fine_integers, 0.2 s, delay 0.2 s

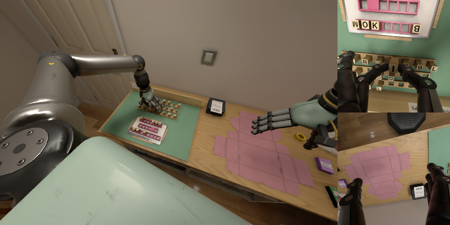R 436 -212 376, 0 0 -100, 0 100 0, 126, tips 0 -75 145, 23 74 147, 0 74 147, -23 74 147. L 512 391 113, 2 -7 -100, -14 99 -7, 13, tips 0 16 145, 23 -82 143, 0 -15 146, -23 -86 142. Base. Head 28 53. Camera 120 36 713, 53 28 -80, 47 -88 0
43592,-21158,37574,-6,-31389,-4,12610,0,-7532,14509,2303,7364,14673,0,7364,14673,-2303,7365,14673,51165,39146,11335,-2157,31208,-1130,1310,0,1579,14464,2303,-8215,14337,0,-1500,14619,-2303,-8613,14178,0,0,0,4877,9185

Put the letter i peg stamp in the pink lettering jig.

43605,-21160,37567,-7,-31385,-11,12610,0,-7528,14510,2303,7360,14675,0,7360,14675,-2303,7360,14675,41548,38236,10901,-2160,31333,-1075,41,0,784,14146,2303,-7721,14562,0,-274,14116,-2303,-8635,14165,-6,4,-3,4872,9185
